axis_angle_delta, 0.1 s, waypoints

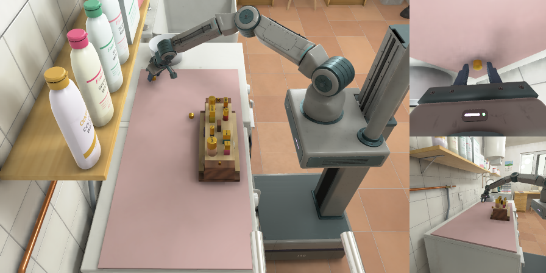R 746 -342 30, 37 -33 -87, 67 75 0, 42. Base. Camera 523 942 1038, -1 -66 -75, -100 2 -1

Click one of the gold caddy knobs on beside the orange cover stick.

position: 0.0 0.0 0.0; rotation: 0.08 0.23 0.97 0.4
